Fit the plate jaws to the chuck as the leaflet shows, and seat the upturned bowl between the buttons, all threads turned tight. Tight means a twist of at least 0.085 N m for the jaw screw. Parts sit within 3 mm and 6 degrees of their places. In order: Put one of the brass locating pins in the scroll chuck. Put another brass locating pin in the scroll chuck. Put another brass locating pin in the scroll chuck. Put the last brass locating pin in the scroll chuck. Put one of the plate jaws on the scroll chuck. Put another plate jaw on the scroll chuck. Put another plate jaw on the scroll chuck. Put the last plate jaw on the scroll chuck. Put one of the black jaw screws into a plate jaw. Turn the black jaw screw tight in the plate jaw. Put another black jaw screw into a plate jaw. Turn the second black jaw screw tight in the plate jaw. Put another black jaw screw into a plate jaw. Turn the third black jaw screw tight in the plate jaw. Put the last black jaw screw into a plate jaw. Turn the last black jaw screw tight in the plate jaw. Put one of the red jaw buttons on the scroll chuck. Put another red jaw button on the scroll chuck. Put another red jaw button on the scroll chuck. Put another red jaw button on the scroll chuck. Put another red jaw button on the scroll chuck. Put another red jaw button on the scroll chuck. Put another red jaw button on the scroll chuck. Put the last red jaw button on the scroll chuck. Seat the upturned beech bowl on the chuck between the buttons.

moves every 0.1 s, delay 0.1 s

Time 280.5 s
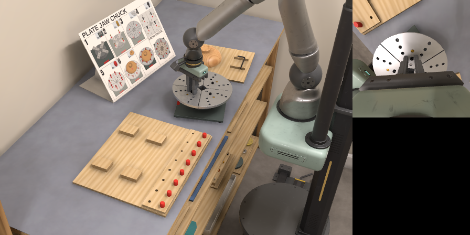C540 R520779617500600500422500562016e590663612

R500500501500449500500
R500500500499448500500
R500500500499448500500
R500500500500448500500
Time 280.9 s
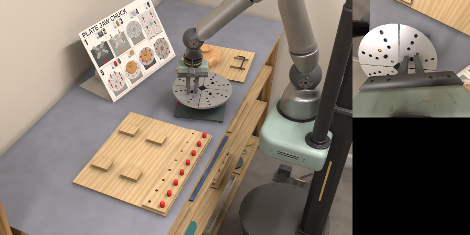C540 R520779617500600500401500488016e591663616

R500500500500448500500
R500500500500448500500
R500500500500448500500
R500500500500449500500
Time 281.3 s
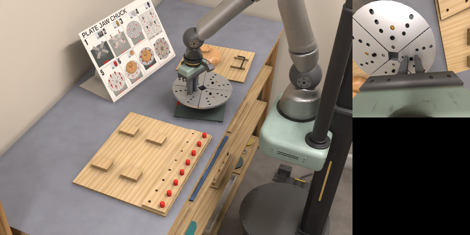C540 R520779617500600500439500421016e591664618

R500500500500449500500
R500500500500448500500
R500500500500448500500
R500500500500448500500
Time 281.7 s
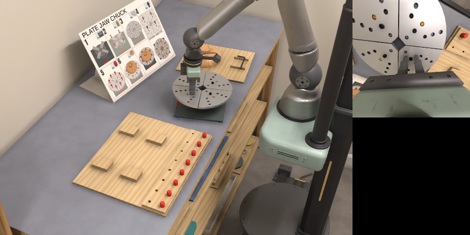C540 R520779617500600500523500403016e591664621

R500500500500448500500
R500500500500448500500e499501511
R500500500500448500500
R500500500500449500500
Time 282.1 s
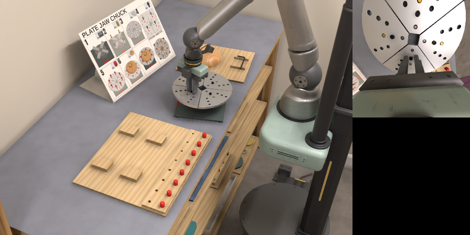C540 R520779617500600500586500448016e591664625

R500500500500449500500
R500500500500448500500
R500500500500448500500
R500500500500449500500
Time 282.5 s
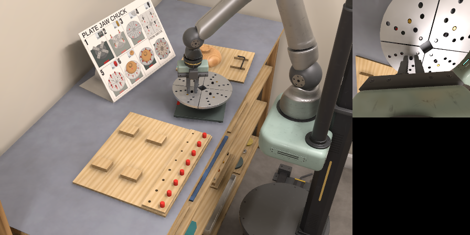C540 R520779617500600500597500525016e591665630

R500500500500448500500
R500500500500448500500
R500500500500452500500
R500500500500471500500
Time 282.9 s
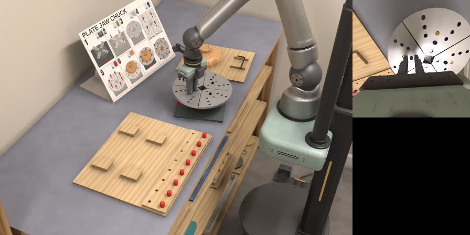C540 R520779617500600500559500581016e591666634

R500500500500490500500
R500500500
R500500500500501500484
hold
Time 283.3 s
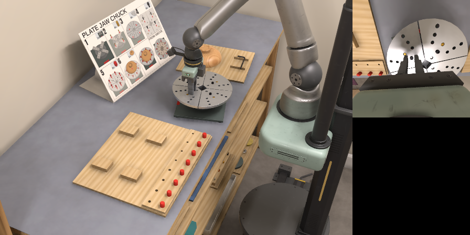C540 R520779617500600500535500594016e590667636

R500500500
hold
R500500499500503500500
R500500499500522500500
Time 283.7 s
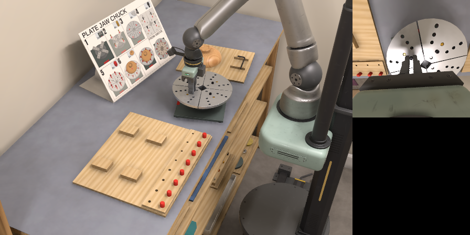C540 R520779617500600500536500593009e590667636

R500500499500543500500
R500500499500551500500
R500500499500553500500
R500500499500553500500
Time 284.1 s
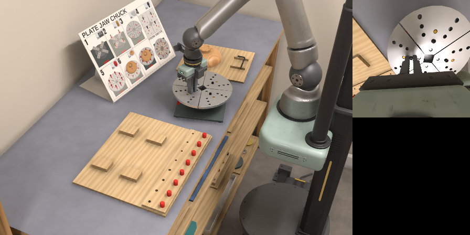C540 R520779617500600500578500562009e591666632

R500500500500553500500
R500500500500553500500
R500500500500553500500
R500500500500553500500
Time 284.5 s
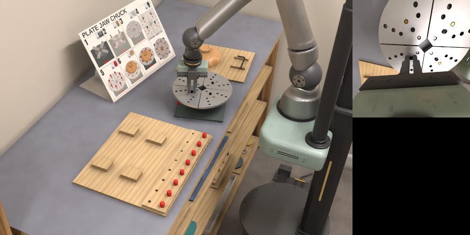C540 R520779617500600500599500486009e590664626

R501500499500553500500
R501500499501552500500
R501500499501552500500
R501500499500553500500
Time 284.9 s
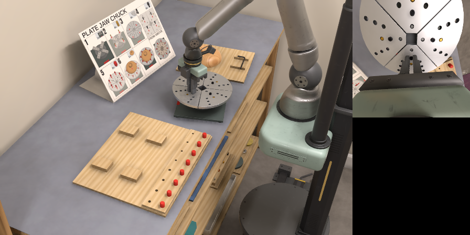C540 R520779617500600500558500419009e591664622

R501500499499553500500
R501500499499553500500
R501500499500553500500
R501500499500553500500
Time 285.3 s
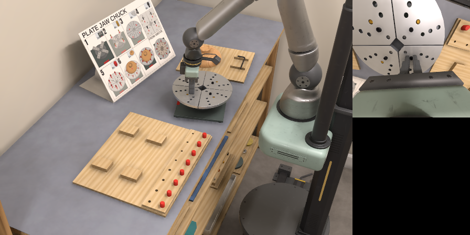C540 R520779617500600500481500402009e591663619

R501500499499553500500
R501500499499553500500
R500500499500553500500
R500500500500553500500
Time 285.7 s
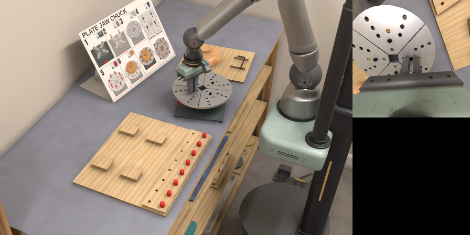C540 R520779617500600500416500446009e591663616

R500500500500553500500
R500500500500553500500
R500500500500553500500
R501500500500553500500
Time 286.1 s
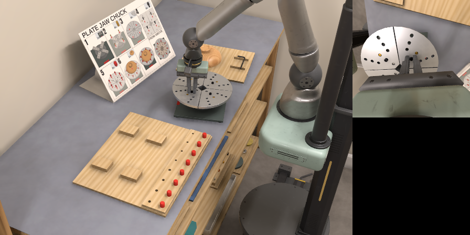C540 R520779617500600500403500523009e590663614

R501500500500553500500
R501500500500553499500e500501498
R502500500500550499500
R502500499500531500500
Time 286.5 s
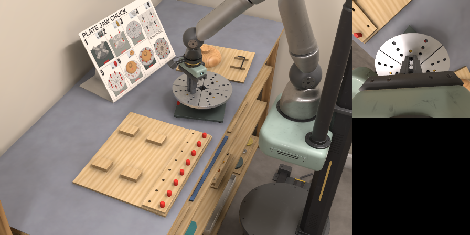C540 R520779617500600500458500591009e590663611

R501500499500511500500
hold
hold
R501500499500499500510
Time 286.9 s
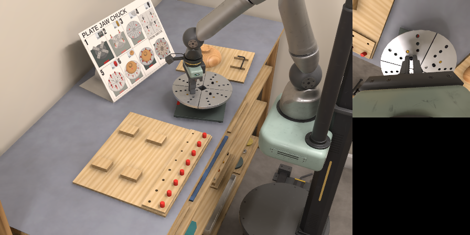C540 R520779617500600500476500597009e590663611

hold
R500500499
hold
hold
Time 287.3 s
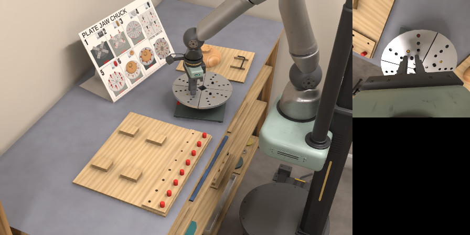C540 R520779617500600500476500597019e591663611

hold
R500491499
R501482495500497500503
R505483481500489500500
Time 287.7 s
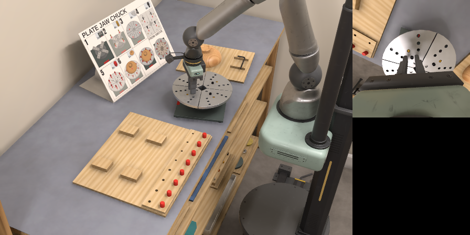C540 R520776616500600500475500597020e591663611

R508491465500480500500
R511498457500476499500
R511501455500475499503
R511503455500474500500
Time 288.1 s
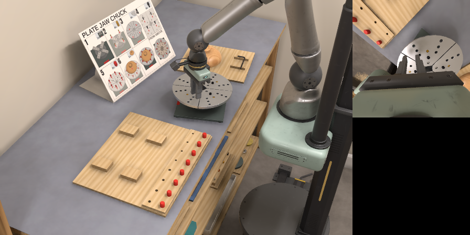C540 R524773601500600500447500585025e597661609

R511504454500474500500
R511505455499474500500
R510508457499476500500
R508520466500481500500
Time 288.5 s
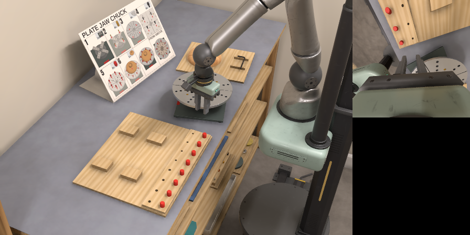C540 R528775581500600500418500558025e597661605

R506530477500487500503
R503529489499494500500
R501521497499498500500
R500511500
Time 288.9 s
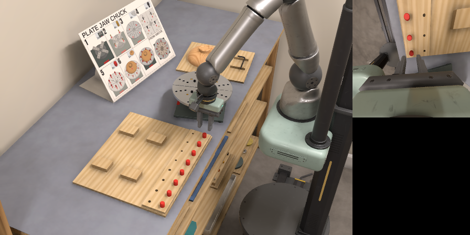C540 R531786573500600500410500544028e590664601

hold
hold
hold
hold
R500508501
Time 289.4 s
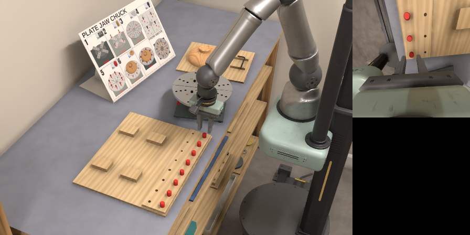C540 R531788573500600500410500543028e588665601

R500515501
R499516501
R500513501
R500507500
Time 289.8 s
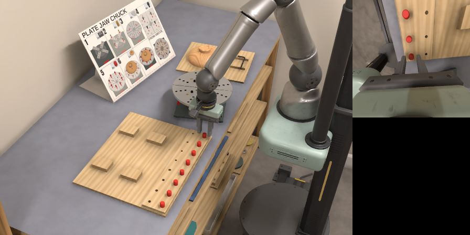C540 R530793573500600500410500543028e585666600

hold
R500500500
R500500500500500500472
hold
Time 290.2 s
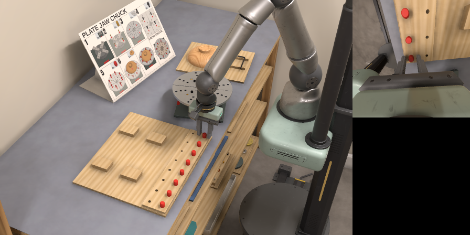C540 R530795573500600500410500543028e583667599

hold
hold
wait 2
R500488500
R500474500
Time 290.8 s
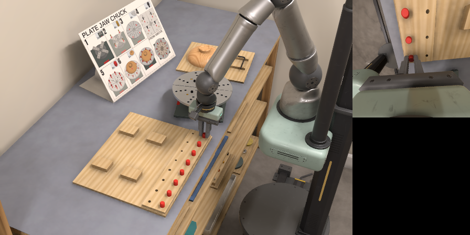C540 R530795573500600500410500543014e583667599

R500460501
R500454504
R503459519
R506470534
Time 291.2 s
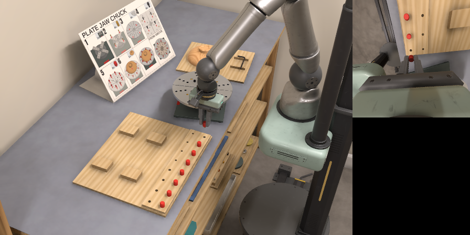C540 R530779574500600500410500543014e594662602

R508483545
R508493551
R508497553
R508497553
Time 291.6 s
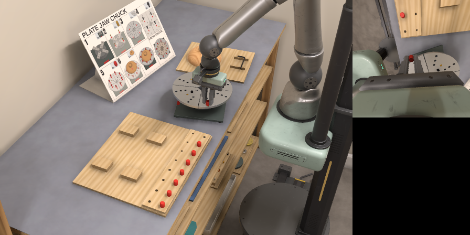C540 R534770592500600499410500543014e606659608

R508497552
R508497552
R508497552
R509497553
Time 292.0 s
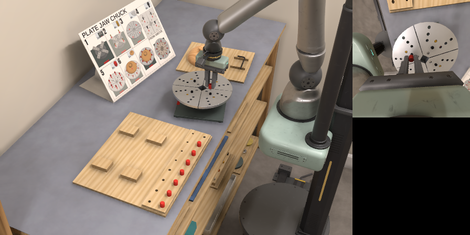C540 R537768615500600499410500543014e612659611

R509499552
R508501548
R504510533
R502516516
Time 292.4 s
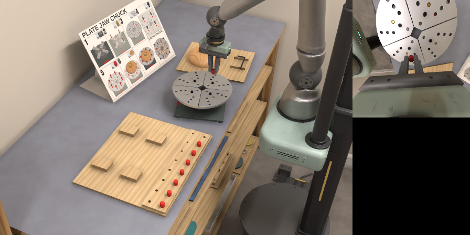C540 R541768640500600499410500543014e611659615

R500512505
hold
hold
hold
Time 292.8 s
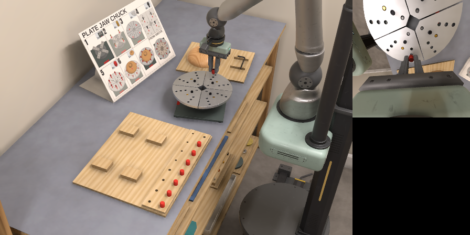C540 R542773642500600500410500543014e608659615

hold
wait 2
R500506500
R500512500
R500513501
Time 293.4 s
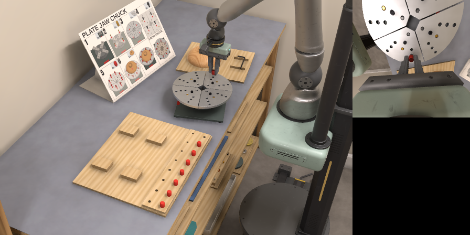C540 R542774642500600500410500543014e608659615

R500510501
hold
hold
R500501499
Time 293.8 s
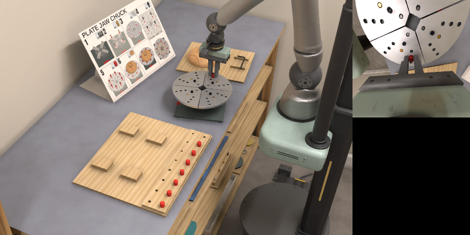C540 R542778642500600500410500543014e605660616

hold
R500501500500500500510
hold
hold
hold
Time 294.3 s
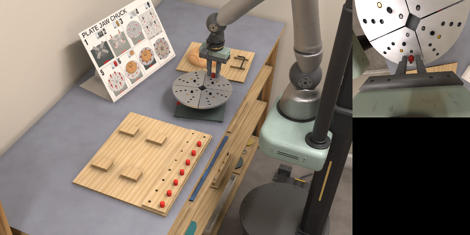C540 R542778642500600500410500543024e605660616

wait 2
R500488499
R499478494
R496481478
R492489462
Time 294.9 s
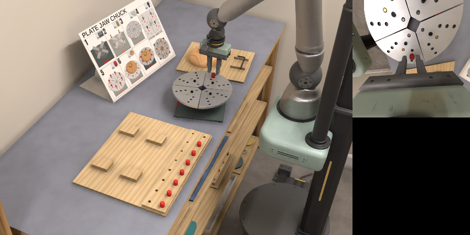C540 R541772640500600500410500543024e608659615

R490495453
R490499451
R490502450
R491502449500500500503
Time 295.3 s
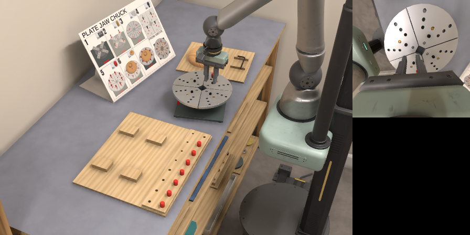C540 R536770617500600500410500543024e610659611

R491501449
R490502450
R490502450499500500500
R490502450
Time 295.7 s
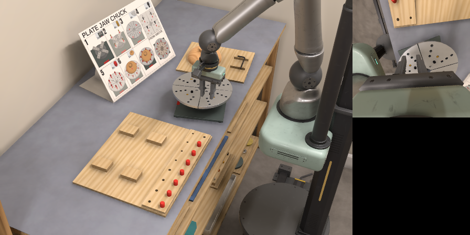C540 R533771597500600501410500543027e606659609

R490502450
R490502450
R490503450
R491508453
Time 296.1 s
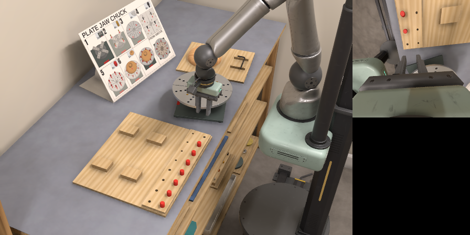C540 R528772575500600500410500544027e598661604

R493523465
R496535479
R498534491
R500525497
